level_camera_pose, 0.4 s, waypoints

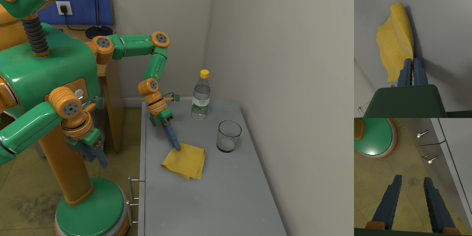R -192 595 440, 11 99 8, 89 -6 -45, 36. L 30 713 601, 45 76 -48, -53 66 54, 3. Camera 738, 3 69 72, 100 -5 0
R452649360511599508589494455036 L508678400545576452447566554003

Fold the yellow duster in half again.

R452649360512599509589493455036 L507679400547573450449569552000
